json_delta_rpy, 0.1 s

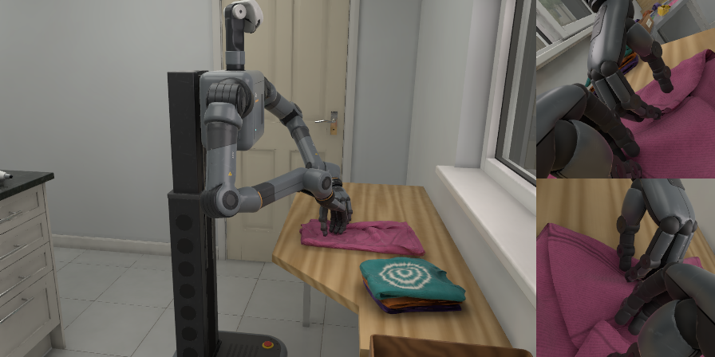R 379 -24 31, -3 -4 -100, 58 81 -5, 29, tips 16 24 124, 26 69 125, 6 70 125, -15 70 121. L 410 66 32, 12 -33 -94, -32 88 -35, 4, tips 17 -37 123, 24 -57 125, 6 -57 125, -14 -58 121. Base. Camera 377 -1522 614, -14 96 -26, 99 14 0

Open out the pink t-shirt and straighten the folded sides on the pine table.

{"right": {"grip": 0.31}, "left": {"position": {"x": 0.1, "y": -0.9, "z": -0.9}}}
